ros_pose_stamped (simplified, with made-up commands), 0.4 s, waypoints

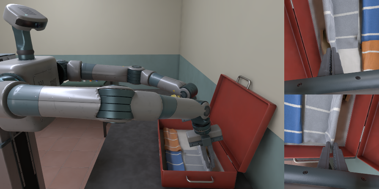R 842 -121 92, 27 3 -96, 96 1 28, 10. L 842 85 94, 28 -2 -96, -96 -1 -28, 3. Base. Camera 603 -814 625, -6 95 -31, 100 6 -1
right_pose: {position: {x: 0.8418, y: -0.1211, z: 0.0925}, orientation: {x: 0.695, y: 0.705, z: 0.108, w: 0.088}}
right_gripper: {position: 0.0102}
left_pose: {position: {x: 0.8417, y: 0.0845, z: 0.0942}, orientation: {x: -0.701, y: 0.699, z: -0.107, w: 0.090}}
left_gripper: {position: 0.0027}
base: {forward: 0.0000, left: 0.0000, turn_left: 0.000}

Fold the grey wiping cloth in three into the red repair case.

right_pose: {position: {x: 0.8240, y: -0.1211, z: 0.0739}, orientation: {x: 0.693, y: 0.703, z: 0.121, w: 0.101}}
right_gripper: {position: 0.0067}
left_pose: {position: {x: 0.8275, y: 0.0849, z: 0.0746}, orientation: {x: -0.700, y: 0.698, z: -0.117, w: 0.101}}
left_gripper: {position: 0.0000}
base: {forward: -0.0001, left: -0.0002, turn_left: 0.000}
